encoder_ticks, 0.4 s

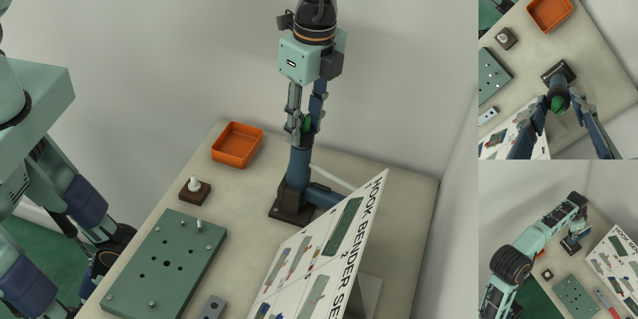R joints -15 38 -8 78 5 64 -142, 600 98 207, 0 -1 -100, 51 86 -1, 41. Torso joints 373. Base. Camera 682 -602 791, -20 70 -69, 96 27 0
1877,2485,1958,2932,2104,2780,427,41,373,0,0,2048

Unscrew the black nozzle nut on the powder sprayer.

1922,2479,2027,2927,2057,2788,100,30,372,0,0,2048
